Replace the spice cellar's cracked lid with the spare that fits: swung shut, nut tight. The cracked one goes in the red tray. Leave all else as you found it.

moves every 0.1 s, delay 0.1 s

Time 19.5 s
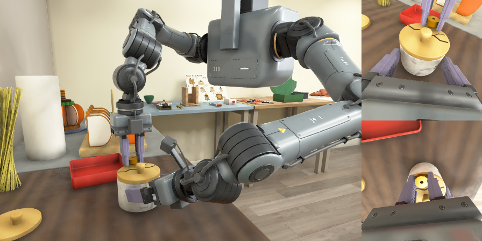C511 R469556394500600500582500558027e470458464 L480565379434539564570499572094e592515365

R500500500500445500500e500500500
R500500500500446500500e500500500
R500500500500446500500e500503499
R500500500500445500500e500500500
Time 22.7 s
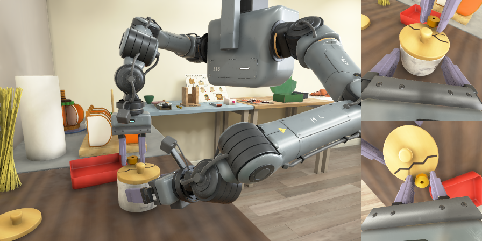C511 R469556395500600500401500488036e467464465 L480565379434539564570499572094e592515365

R500500500500554500500
R500500500500554500500e501502499
R500500500500555500500e500497500
R500500499500555500500e500498500
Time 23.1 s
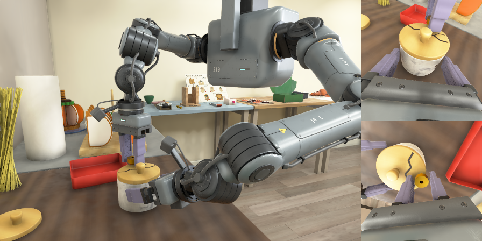C511 R469556395500600500424499565036e468465465 L480565379434539564570499572094e592515365

R500501500500555500500e500501500
R500500500500555500500e500500500
R500499500500554500500e500499500
R500500500500554500500e500500500
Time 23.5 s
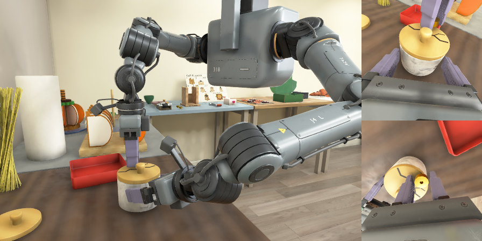C511 R469556395500600500498500600036e468465465 L480565379434539564570499572094e592515365

R500501500500555500500e500501500
R500500501500555500500e500501500
R500500500500555500500e500500500
R500500500500555500500e499499501
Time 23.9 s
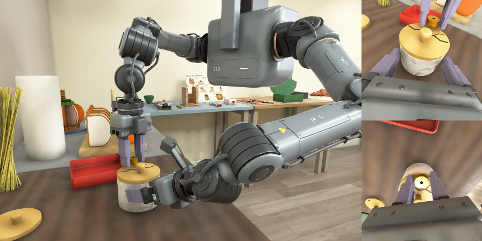C511 R469556395500600500572500569036e467465465 L480565379434539564570499572094e592515365

R500500500500554500500e499499501
R500500500500554500500e500499500
R500500500500555500500e500500500
R500500500500555500500e500502500
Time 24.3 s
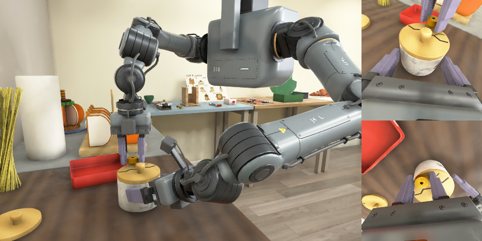C511 R469556395500600500600500493036e467464465 L480565379434539564570499572094e592515365

R500500500500551500464
R500500500500532500500
R500500500500511500500
hold
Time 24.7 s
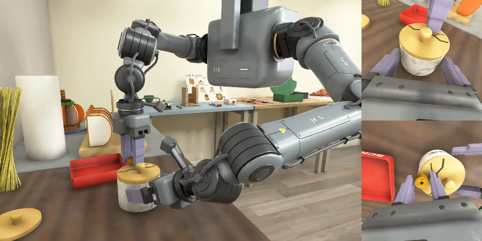C511 R469556395500600500574500433036e467467465 L480565379434539564570499572094e592515365

hold
hold
hold
hold
R500500500500477500500
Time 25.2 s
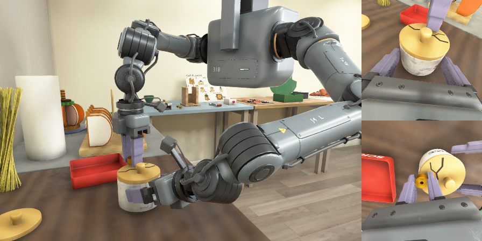C511 R469556395500600500572500430027e467467465 L480565379434539564570499572094e592515365

R500500500500454500500e503487499
R500500500500446500500
R500500500500445500500
R500500500500445500500
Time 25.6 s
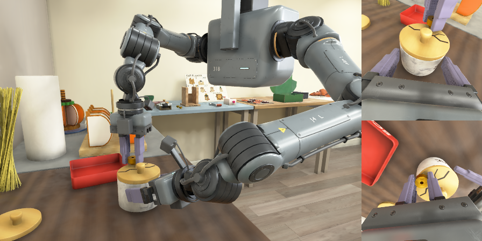C511 R469556395500600500599500488027e468462465 L480565379434539564570499572094e592515365

R500500500500445500500e507484498
R500500500500446500500e506489498
R501500500500446500500e502498499
R501500500500446500500e501500499
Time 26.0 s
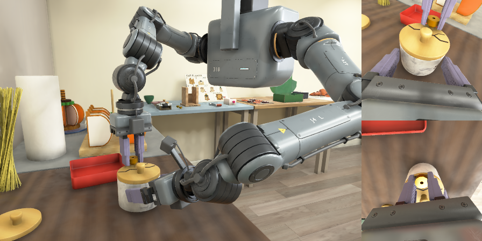C511 R469556395500600500575500566027e470457464 L480565379434539564570499572094e592515365

R501500500500445500500e501499499
R501500500500445500500e501500499
R501500500500446500500e500500500
R501500500500446500500e500500500
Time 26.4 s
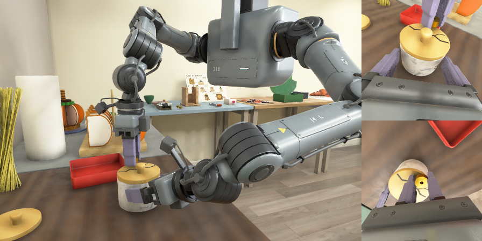C511 R469556394500600500502500600027e470457464 L480565379434539564570499572094e592515365

R500500500500445500500e500500500
R500500500500445500500e500500500
R500500500500445500500e500500500
R500500500500445500500e500500500
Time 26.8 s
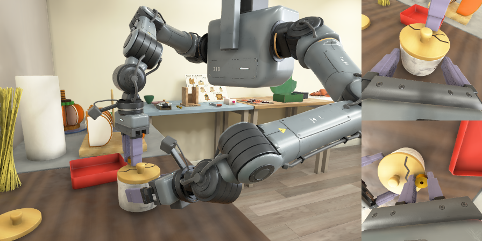C511 R469556394500600500427500569027e470457464 L480565379434539564570499572094e592515365

R500500501500445500500e500500500
R500501501500445500500e501500499
R500501501500445500500e501499499
R500501501500446500500e499502500
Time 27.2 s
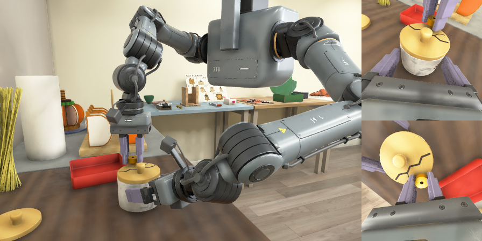C511 R469556394500600500400500492027e470457464 L480565379434539564570499572094e592515365

R500501501500446500500e499502500
R500501501500445500500e501500499
R500501501500445500500e501500499
R499501500500446500500e501498500
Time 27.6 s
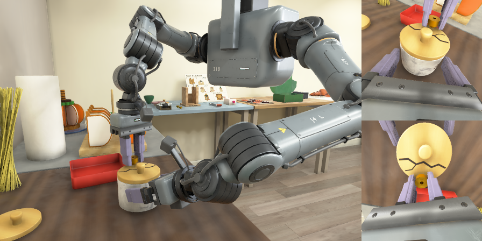C511 R469556394500600500439500421027e470456464 L480565379434539564570499572094e592515365

R499501500500449500510
R499501500500468500509
R500501500500489500500
hold
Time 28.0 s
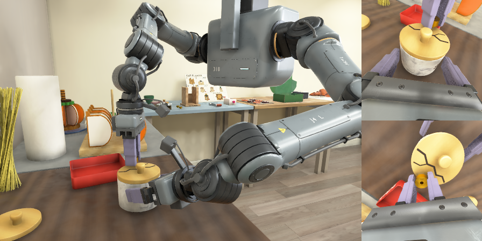C511 R469556394500600500494500400027e472454464 L480565379434539564570499572094e592515365

hold
hold
R500500500500504500500
R500500500500523500500
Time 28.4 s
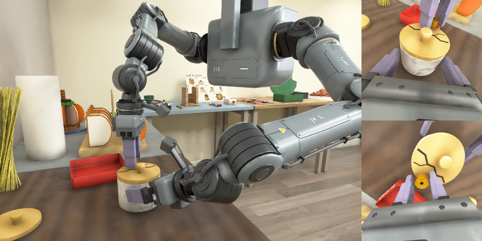C511 R469556394500600500493500400036e472454464 L480565379434539564570499572094e592515365

R500500500500544500500
R499499500500553500500
R500500500500554501500
R500500500500555501500
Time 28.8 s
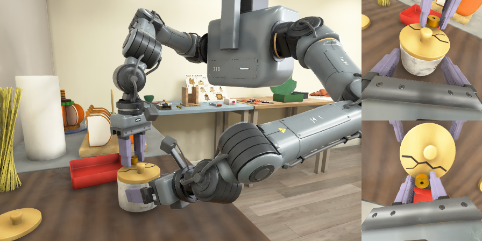C511 R469556395500600500434500425036e469458465 L480565379434539564570499572094e592515365

R500500500500555500500
R499500500500554500500
R500500500500554500500e499506500
R501500500500555500500e500500500
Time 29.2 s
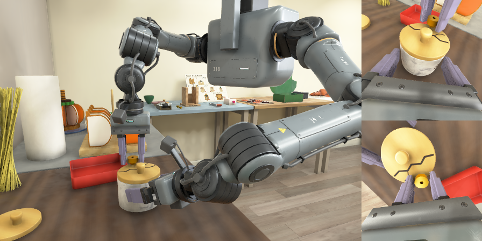C511 R469556394500600500400500498036e468465465 L480565379434539564570499572094e592515365

R501500500500555500500e500499500
R500500500500554500500e500499500
R500500500500554500500e500500500
R500501500500555501500e500501500
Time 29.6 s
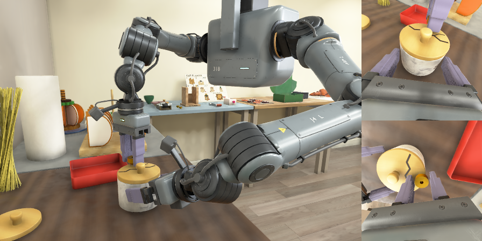C511 R469556395500600500431500573036e468464465 L480565379434539564570499572094e592515365

R500500500500555501500e500499500
R500500500500554500500e500498500
R500500500500554500500e500500500
R500500500500555500500e500501500
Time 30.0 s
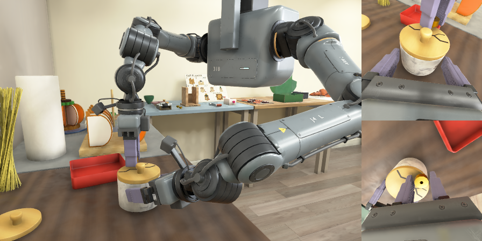C511 R469556395500600500507500600036e468464465 L480565379434539564570499572094e592515365

R500500500500555500500e500499500
R500500500500555500500e500501500
R500500500500555500500e500501500
R500500500500555500500e500500500
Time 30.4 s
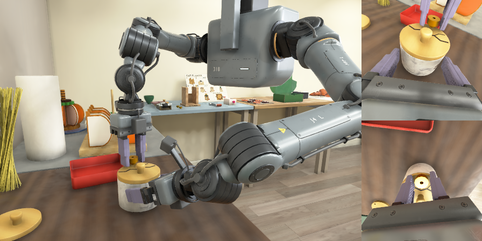C511 R469556395500600500579500561036e468465465 L480565379434539564570499572094e592515365

R500500500500554500500e500500500
R500500500500554500500e500501500
R500500500500555500500e500501500
R500500500500555501500e498501501
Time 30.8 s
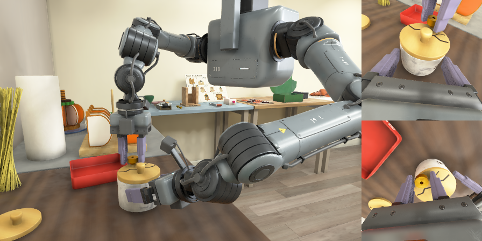C511 R469556395500600500600500493036e468465465 L480565379434539564570499572094e592515365

R500500500500551501464e498502501
R500500500500532500500
hold
hold
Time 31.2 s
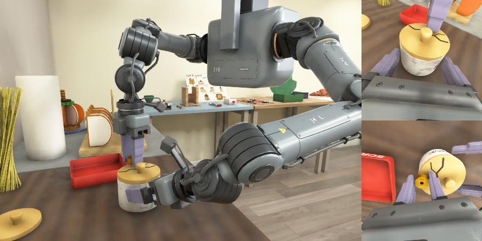C511 R469556395500600500572500430028e467466465 L480565379434539564570499572094e592515365

R500500500500500500500
hold
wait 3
R500500500500477500500
R500500500500454500500
